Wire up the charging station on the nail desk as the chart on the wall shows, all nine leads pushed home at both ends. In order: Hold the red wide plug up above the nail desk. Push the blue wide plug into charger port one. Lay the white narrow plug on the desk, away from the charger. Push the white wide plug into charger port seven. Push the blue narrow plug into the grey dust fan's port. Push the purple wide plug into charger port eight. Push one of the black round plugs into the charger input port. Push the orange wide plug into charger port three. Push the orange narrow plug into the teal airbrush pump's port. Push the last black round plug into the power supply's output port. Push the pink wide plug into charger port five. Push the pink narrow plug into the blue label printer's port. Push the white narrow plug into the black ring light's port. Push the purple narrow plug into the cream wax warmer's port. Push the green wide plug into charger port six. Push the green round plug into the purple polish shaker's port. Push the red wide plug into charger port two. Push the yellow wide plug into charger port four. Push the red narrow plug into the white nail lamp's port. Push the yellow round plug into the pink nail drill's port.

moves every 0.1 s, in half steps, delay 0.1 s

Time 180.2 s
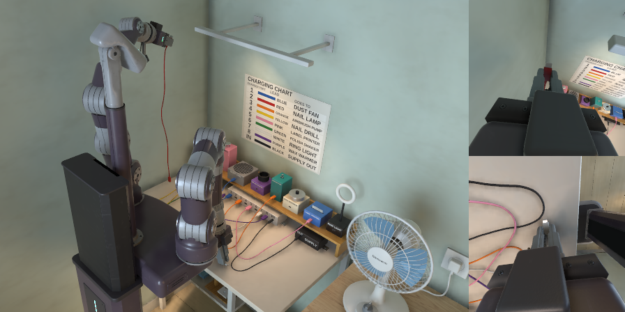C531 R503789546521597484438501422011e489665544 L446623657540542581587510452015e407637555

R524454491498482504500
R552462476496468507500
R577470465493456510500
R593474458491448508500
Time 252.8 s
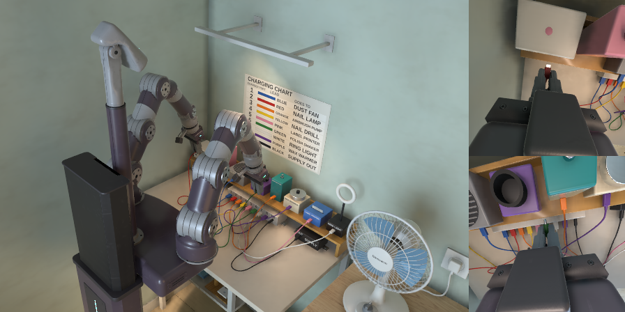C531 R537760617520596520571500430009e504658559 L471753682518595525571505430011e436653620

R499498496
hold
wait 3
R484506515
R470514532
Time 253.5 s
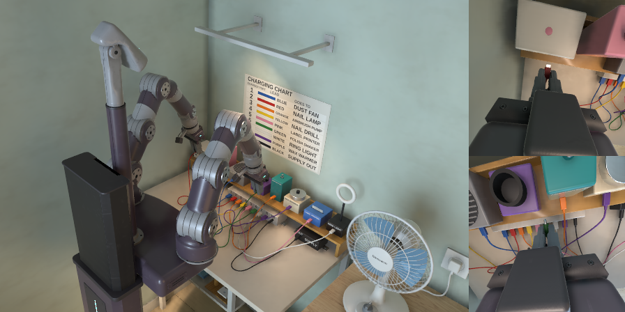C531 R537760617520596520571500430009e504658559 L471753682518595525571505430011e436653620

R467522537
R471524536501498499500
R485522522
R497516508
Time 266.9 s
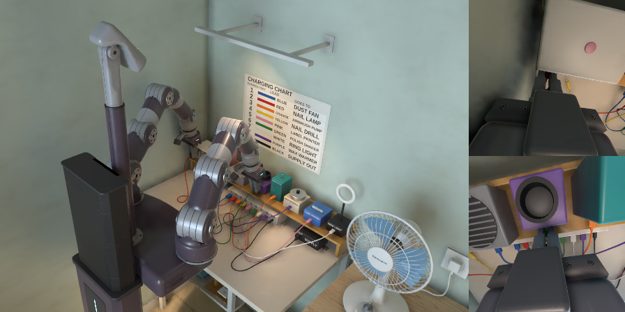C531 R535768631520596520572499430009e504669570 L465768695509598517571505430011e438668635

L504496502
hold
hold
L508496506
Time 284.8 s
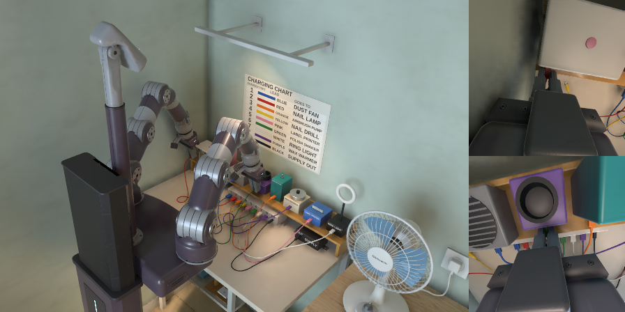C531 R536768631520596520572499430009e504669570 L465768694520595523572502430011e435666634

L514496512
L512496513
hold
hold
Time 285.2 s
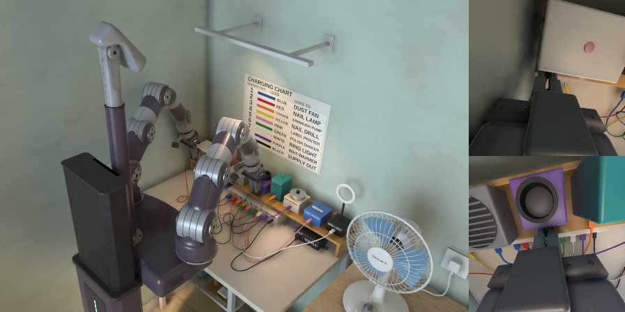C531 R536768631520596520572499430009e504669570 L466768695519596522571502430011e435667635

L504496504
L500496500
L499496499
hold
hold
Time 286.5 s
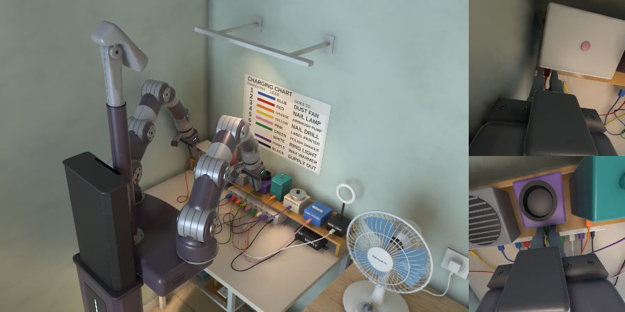C531 R535764631520596520572499430014e504667568 L465764695520595524572502430015e434664633

R497466436504500496500 L502472470499480499500
R501464417506500494500 L511486454499470499500
R502464410506502494500 L514496440501464499505
R501468417504502496500 L514500434501462499500
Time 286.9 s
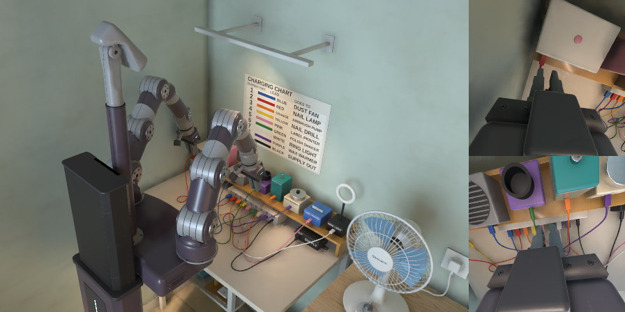C531 R535756616524594525572500431014e501656558 L466760687517595527584501445015e435658627

R500476434503500497500 L514504434500462500500
R500482453501500499500 L514510437500462500500
R501490472 L513518449500466497500
R499496487499500499500 L508530462500472497500
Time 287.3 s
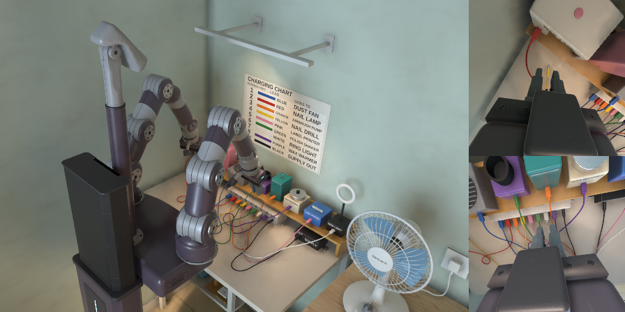C531 R535751604526593527572501430014e499648546 L469761674509594531595501470020e439653619

L505536476500480500500
L500534489500488500500
L499524496500492500500
L497510497
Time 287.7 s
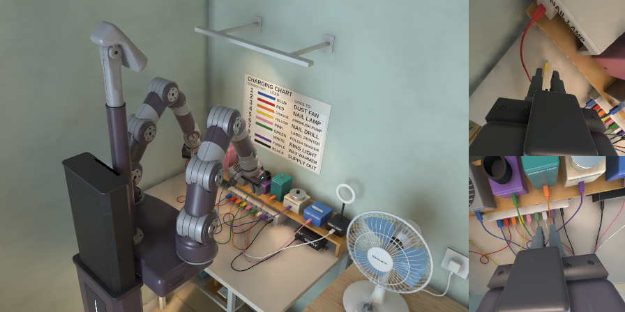C531 R535751603526593527572500430014e498648545 L470769670505594532598500483020e443656619

hold
hold
hold
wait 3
L500522497500502500500
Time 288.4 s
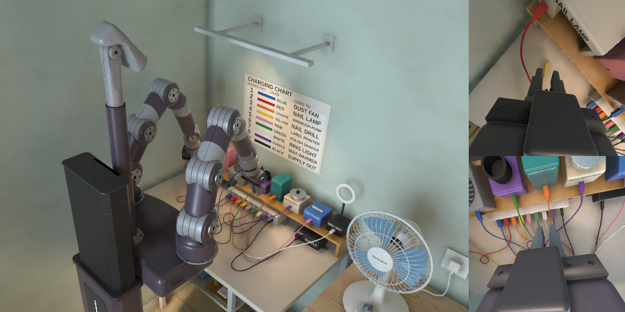C531 R535751603526593526572500430014e498648545 L470770670505594532599500484020e444657619

L500546497500504500500
L502554496500506500500
L500552494
L499548496500504497500
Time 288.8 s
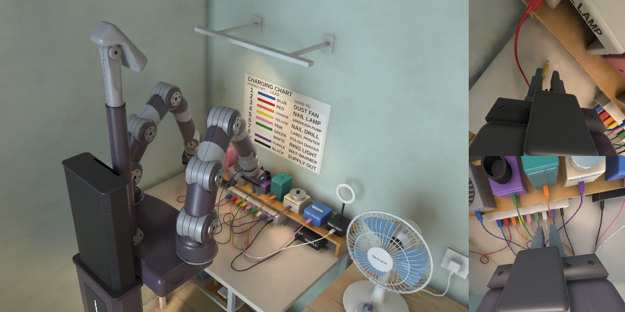C531 R535751603526593526572500430014e498648545 L470778670506595532598501481020e446663623

R500498497 L500542497500506497500
L500530500
L500518503
L500510503
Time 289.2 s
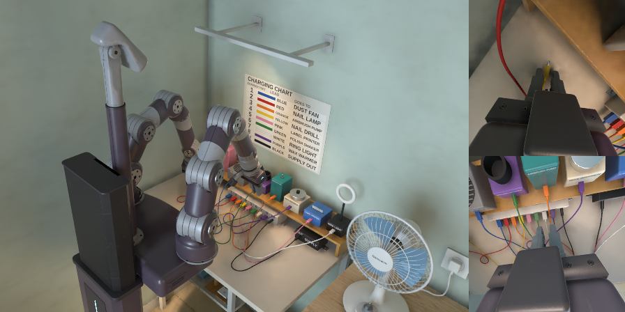C531 R535751603526593526572500430014e498648545 L470787669508595531598499478020e447671625

L501506501
hold
hold
L499500499501500501480
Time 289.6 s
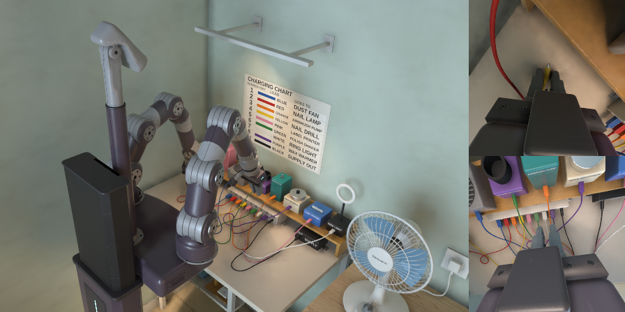C531 R535751603526593527572500430014e498648545 L470789670508595532598499478020e447673625

hold
L500500500500500500500
hold
hold
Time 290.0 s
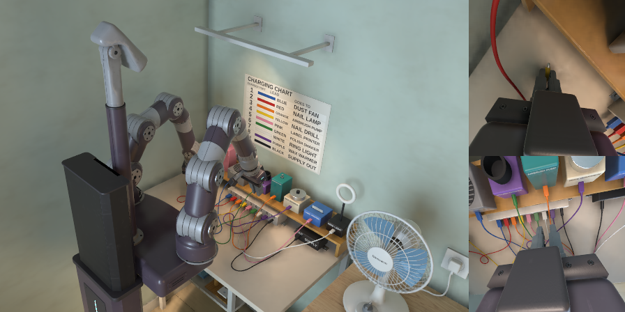C531 R535751603526593527572500430014e498648545 L470789670507595532598500478008e447673625

hold
L499478490
L498454483500504500500
L500438480500516500500
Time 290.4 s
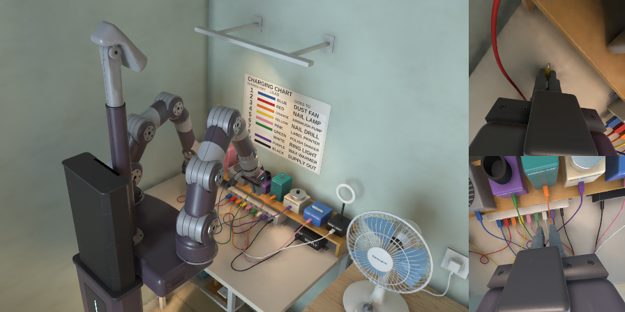C531 R535751603526593526572500430014e498648545 L470788670507595532598500478008e447671625

L502436482500526500500
L505448487500526500500
L504462490499524501500
L504468493499522501500
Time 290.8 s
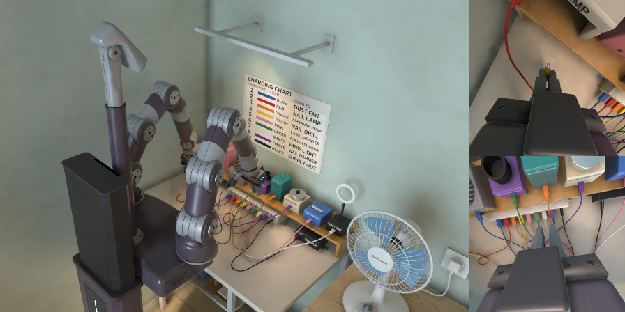C531 R535751603526593527572500430014e498648545 L471775667512594531593500463008e444659621

L510466496500524500500
L520460500499528499500
L527458505496530498500
L546458517497532497500
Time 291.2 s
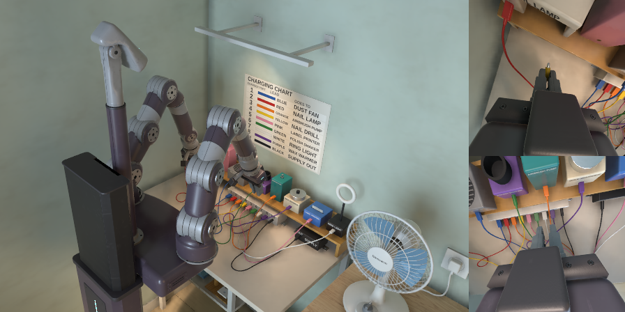C531 R535751603526593526572500430014e498648545 L473768666516594529585501448008e442654619

L559466527499528499500
L552476525500520500500
L536484518501514499500
L518490510
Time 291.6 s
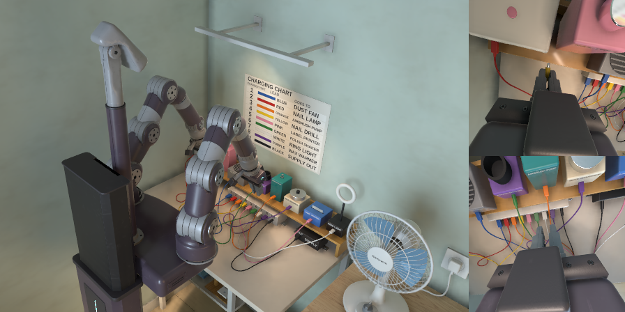C531 R535751603526593526572500430014e498648545 L483761671522595523573500432008e443655619

hold
hold
hold
L500498497
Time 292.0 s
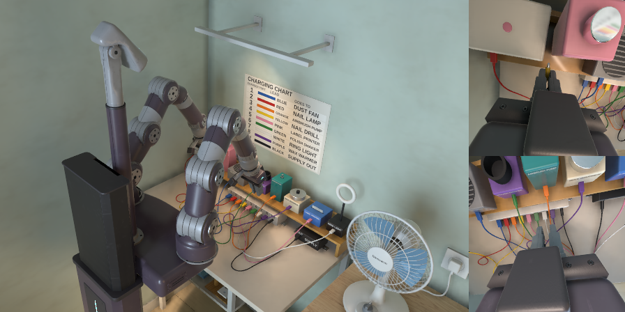C531 R535751603526593526572500430014e498648545 L486760673523594523571500430008e444655619

hold
hold
hold
L514508486
L530518474
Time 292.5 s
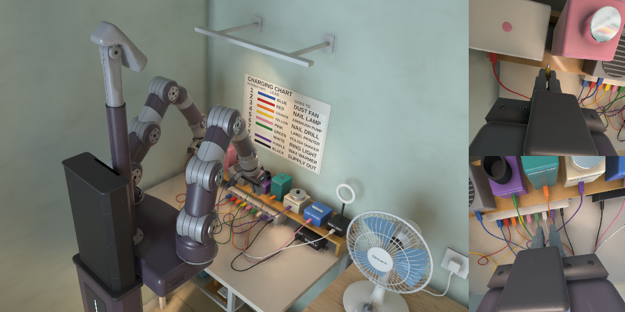C531 R535751603526593526572500430014e498648545 L486760672523594523571500430008e444655619

L536524471501502501500
L533524477
L520522486
L510518496
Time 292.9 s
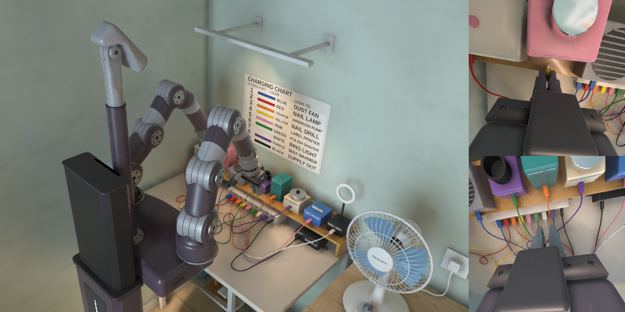C531 R535751603526593526572500430014e498648545 L493766667522595523571501429008e449658619

L506510503
L503502503
L503498503
L504498504
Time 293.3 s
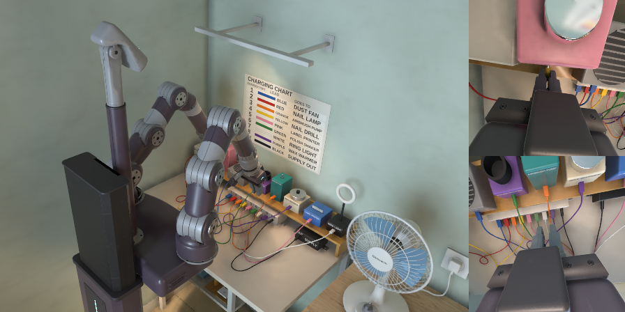C531 R535751603526593526572500430014e498648545 L495768668523595523571500429008e451660620

L504498504
L504498504
L508498506
L511498509
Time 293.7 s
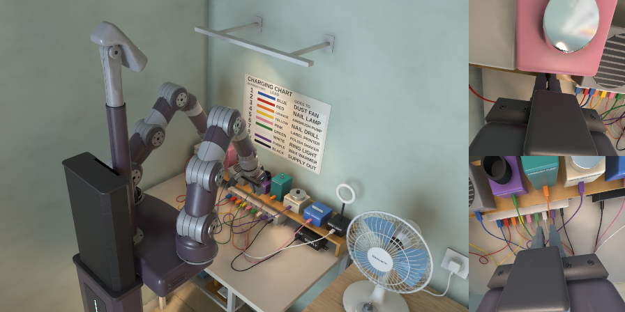C531 R535751603526593527572500430014e498648545 L496768669523595523571500429008e452661620

L512498513
L512498513
hold
hold
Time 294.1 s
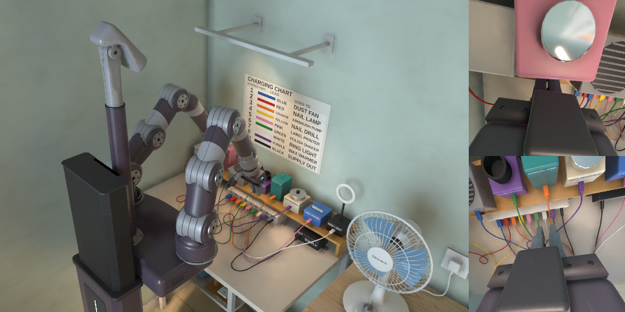C531 R535751603526593527572500430014e498648545 L497768671522595523571500430008e453663621

hold
L510498507
L511498512
L514498512
L517498512
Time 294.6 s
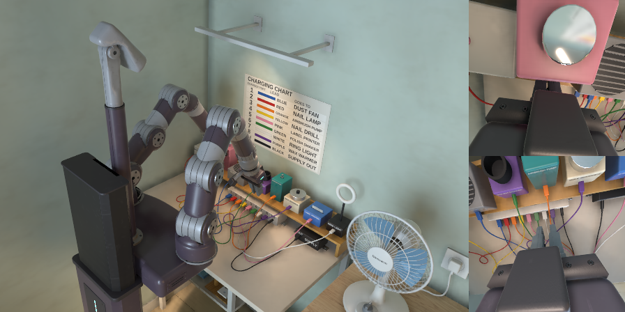C531 R534751603526593527572500430014e499648545 L497768672521595523571501430008e453664622

hold
hold
L507498499
L504498496
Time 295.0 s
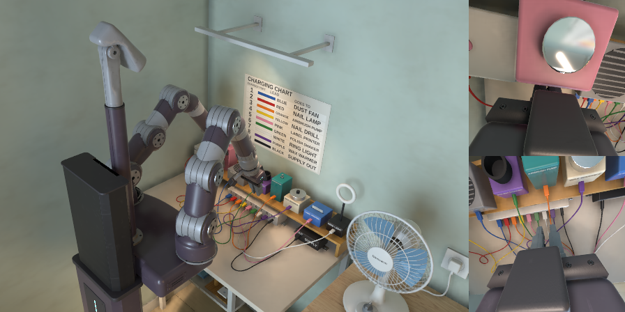C531 R534751603526593527572500430014e498648545 L498768673521595523571501430008e453664622

hold
hold
L504496496
hold
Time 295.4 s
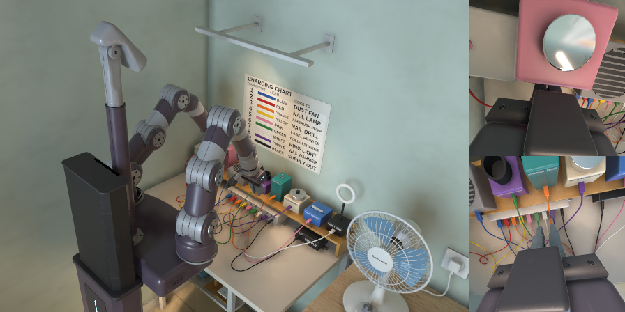C531 R535751603526593526572500430014e499648545 L498768673522595523571501430008e453664622

hold
L503496497500500497510
L503496497501500499505
L500496497
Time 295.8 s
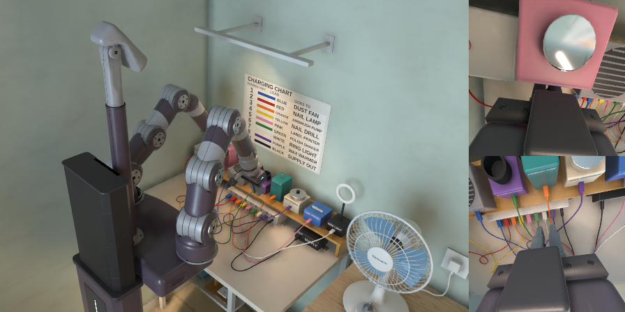C531 R535751603526593526572500430014e498648545 L498768672523595523571500430019e453664622

L493482493
L488466490
L473462492
L458464496499500501500
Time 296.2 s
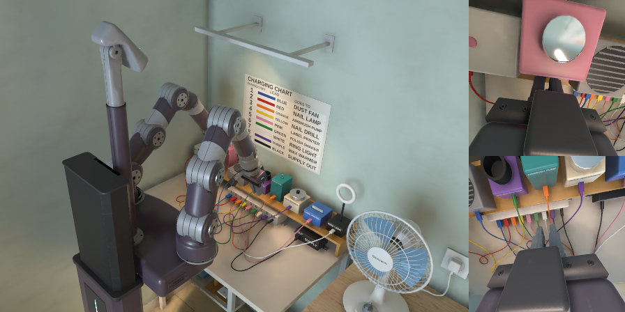C531 R535751603526593526572500430014e498648545 L498764671523594524571500430013e451661620

L439464503496500501500
L423462507497500503500
L423464507497500503500
L433468503
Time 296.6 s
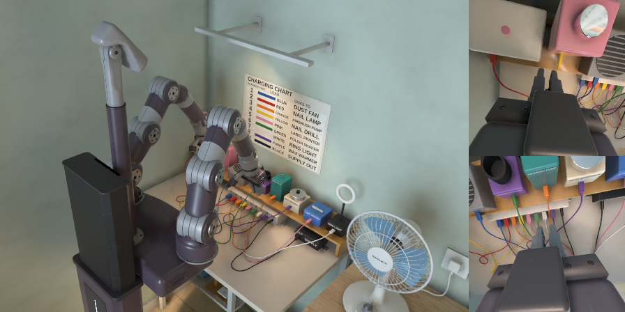C531 R535751603526593526572500430014e498648545 L485757672522595522571500430013e443654618

L452478502497498503500
L469486502
L484492501500500503500
hold
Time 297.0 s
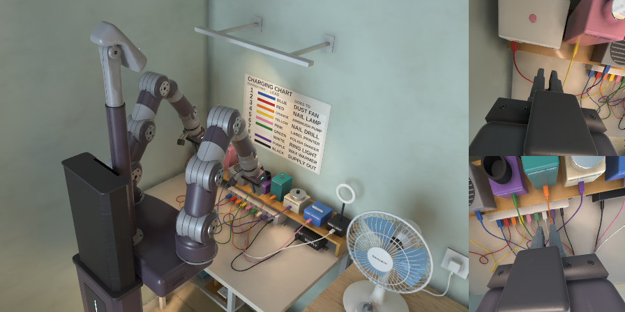C531 R535751603526593526572500430014e498648545 L474752673521595521572500430013e436650616

hold
R501492475499500501500 L488492481499500501500
R503484448496500504540 L473484463497500503540
R503476422496500507540 L457474444497500503540
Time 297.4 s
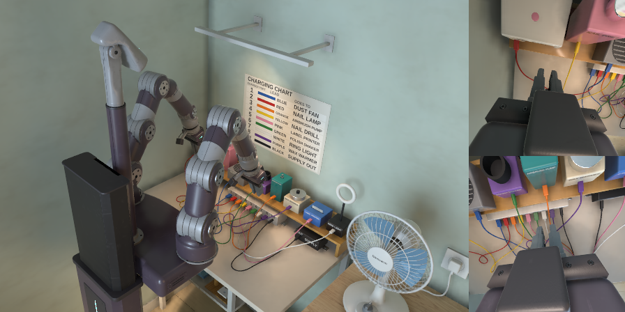C531 R535751602526593526572500430014e498647544 L473751672520596521571500430013e435649615

R507472405491500508540 L449470432496500504540
R507468397490500510540 L447468427494500506540
R505470398490500510540 L447470429494500506532
R506474411491502508500 L452474438496500504500
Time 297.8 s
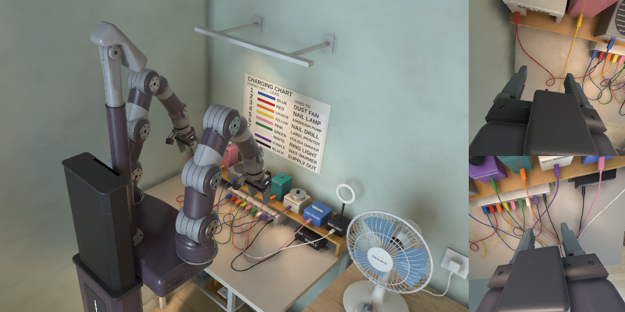C531 R536745583520596521572500431068e496641531 L463745659518597518571500430092e428641604

R505478424490502507500 L460478447496500504500
R503484445491500505500 L471484461496500504500
R502490462 L479490475
R500496480 L489494488
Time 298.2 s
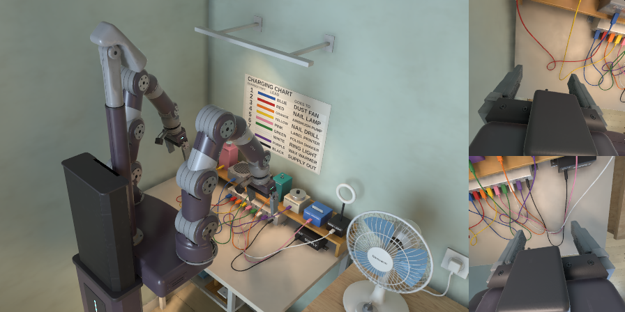C531 R537741567515597517572501430094e493638521 L454741648515598516571500430094e422637594

hold
R501498499
hold
hold
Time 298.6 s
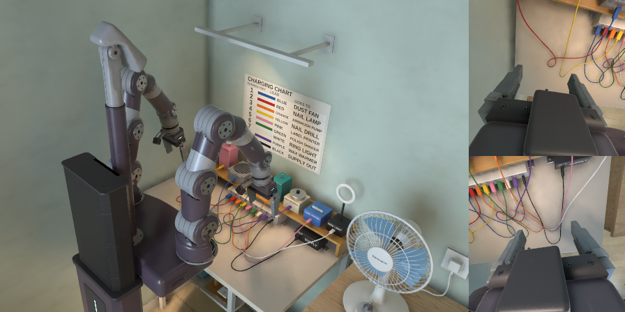C531 R537740564515598516572500430094e492637520 L453740647515598515571500430094e421636592

hold
hold
hold
hold
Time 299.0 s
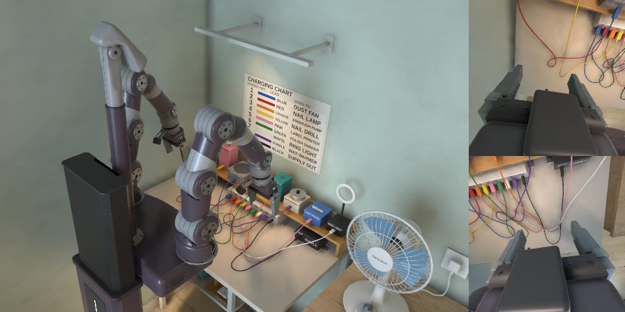C531 R537740564515598515572500430094e492637520 L453740647515598515571500430094e421636592

hold
hold
hold
hold
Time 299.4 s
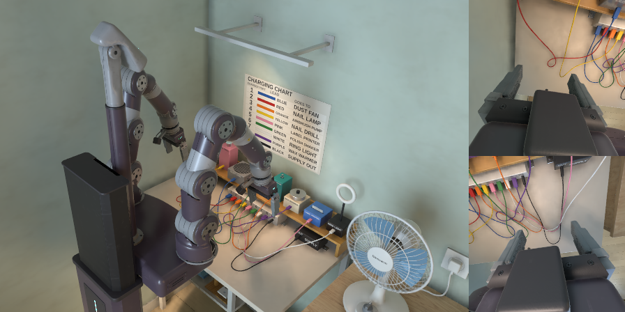C531 R537740564515598515572500430094e492637520 L453740647515598515571500430094e421636592

done
